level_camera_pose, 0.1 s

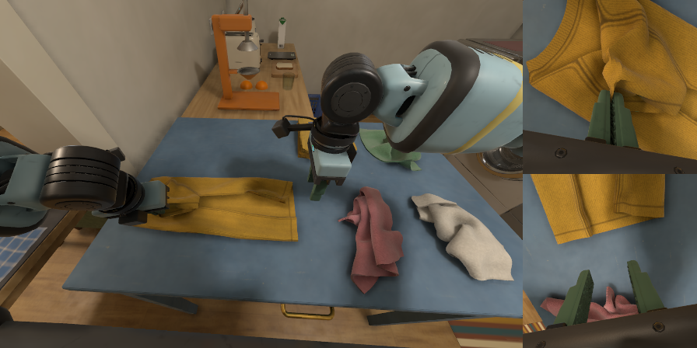R 115 309 241, 0 100 0, 7 0 100, 40. L -249 378 224, -7 94 34, 98 0 21, 2. Base. Head 3 48. Camera 1220, 0 74 67, 100 0 0
R529577310500600500507500600040 L438594306493594534598500521002 B500500500 E500500

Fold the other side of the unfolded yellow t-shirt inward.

L437595306493594532598500521001
